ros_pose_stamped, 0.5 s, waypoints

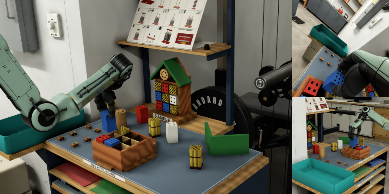R 612 30 911, 12 6 -99, 26 96 9, 39, tips 20 25 149, 30 83 150, 8 83 150, -13 52 68. Base. Camera -446 -1082 1473, 72 61 -32, 63 -77 -6
pose: {position: {x: 0.6119, y: 0.0300, z: 0.9106}, orientation: {x: 0.135, y: 0.989, z: 0.038, w: 0.054}}
gripper: {position: 0.0392}
thumb: {thumb_x: 0.0196, thumb_y: 0.0249, thumb_z: 0.1486}
index: {index_x: 0.0304, index_y: 0.0830, index_z: 0.1498}
middle: {middle_x: 0.0082, middle_y: 0.0832, middle_z: 0.1500}
ring: {ring_x: -0.0135, ring_y: 0.0516, ring_z: 0.0680}
base: {forward: 0.0000, left: 0.0000, turn_left: 0.000}

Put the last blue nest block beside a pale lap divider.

pose: {position: {x: 0.6099, y: 0.0086, z: 0.9068}, orientation: {x: 0.044, y: 0.996, z: 0.052, w: 0.058}}
gripper: {position: 0.0242}
thumb: {thumb_x: 0.0207, thumb_y: 0.0407, thumb_z: 0.1455}
index: {index_x: 0.0294, index_y: 0.0747, index_z: 0.1480}
middle: {middle_x: 0.0080, middle_y: 0.0757, middle_z: 0.1479}
ring: {ring_x: -0.0135, ring_y: 0.0517, ring_z: 0.0680}
base: {forward: -0.0002, left: 0.0000, turn_left: 0.000}
